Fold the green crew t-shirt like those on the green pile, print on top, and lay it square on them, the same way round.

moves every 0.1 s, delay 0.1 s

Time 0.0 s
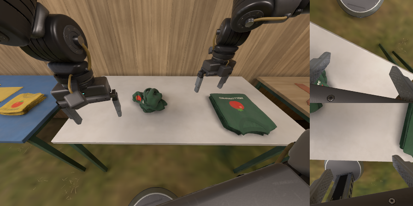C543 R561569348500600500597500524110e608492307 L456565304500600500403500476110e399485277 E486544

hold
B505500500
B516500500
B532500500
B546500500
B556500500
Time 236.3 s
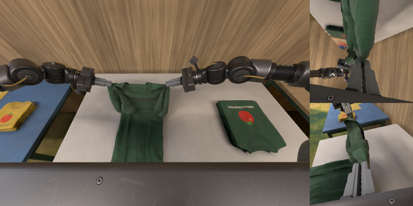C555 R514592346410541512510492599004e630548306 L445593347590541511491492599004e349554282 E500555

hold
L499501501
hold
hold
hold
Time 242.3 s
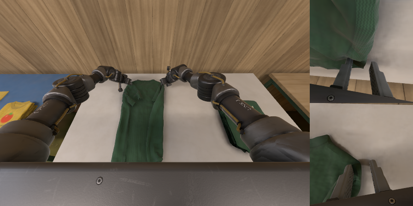C555 R521661417481582554594500533036e559579328 L444661419520582554406500534036e413581326 E500555

hold
hold
L500499500
R500499500
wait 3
R501492497 L499491498
R502483494e523484506 L498482494e480487499
R504471489 L497472489
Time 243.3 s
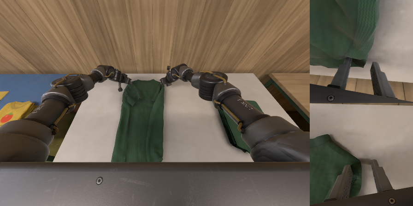C555 R521658416481582554594500533036e563576328 L444657418520582554406500534036e409578325 E500555

R506466483500499500500 L499469481499501500500
R510469476499497500500 L505475472499502500500
R512478471498495499503 L514487465498502501500
R513486470498495499500 L523496463497502501500
R512490473499495500500 L528498466497502501497
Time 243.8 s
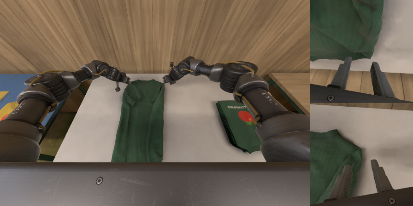C555 R526645404479583552592500538038e584567329 L448647404520583552407499536036e396574322 E500555

R512494476499495500500 L532499468
R511495479499496500500e523492495 L533499469498502501500e504500502
R510496480498497500500 L535499470e510500505
R510496481498497499500 L535499472498501500500
R510498482499497499500 L536500473498501500500
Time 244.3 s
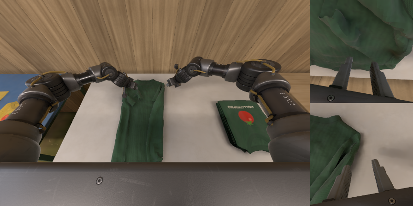C555 R531642393476584549590500544039e596563326 L465647389520585549408500539033e398575323 E500555

R509498484499497500500 L537500474
R510499484499498500500 L537500474499501501500
R510499484499498500500 L538500474499501501500
R510499484500497500500 L537500475499501500500e527500508
R509499485 L536500476499501500500e528501507
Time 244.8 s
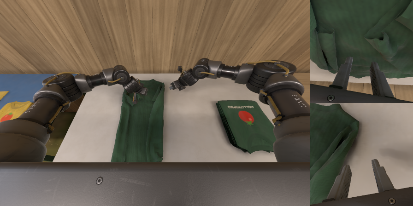C555 R536641385474584547588500548039e605563322 L483647375520586547408500540033e410577326 E500555

R507499488499498500500 L530500480499501500500
R505500491 L522500485
L511500492499501500500
hold
R500500500
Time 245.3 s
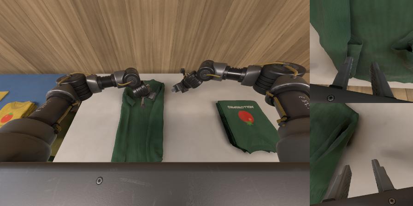C555 R538641381473585546587501549039e608562321 L493647369521586546409500542033e417578328 E500555

hold
hold
L503504501499500501500
L506509503497500502497
L509517504494500503500
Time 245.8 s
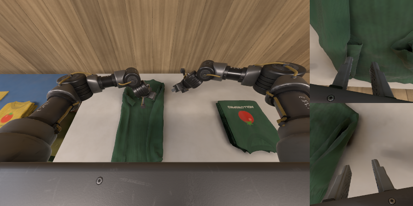C555 R538641381473585546587501549039e608562321 L494649370520587544409500542033e420579328 E500555

L510521506493499503500
L509524507495499502500
L507524508497500501500
L504520507
L502514506
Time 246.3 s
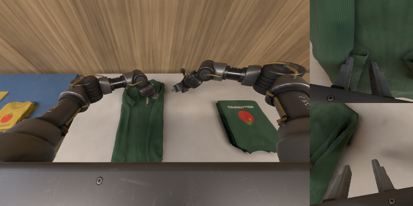C555 R538641381473585546587501549039e608562321 L498660373517591537409500541030e429583328 E500555

hold
L500503501
hold
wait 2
L500501500500500500490
hold
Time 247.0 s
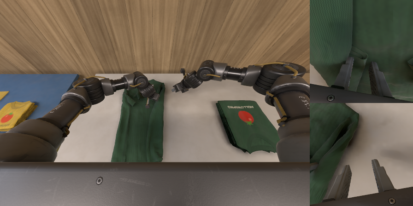C555 R538641381473585546587501549039e608562321 L498661374517591537409500541030e429584327 E500555

hold
hold
L499501501500499501490
hold
L500501500500500500500
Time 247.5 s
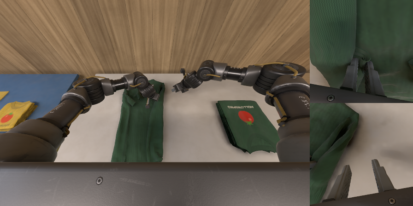C555 R538641381473585546587501549039e608562321 L498662374517591537409500541010e430584327 E500555

hold
L499501500500500500495
L499501501500500500495
hold
hold
L499501500
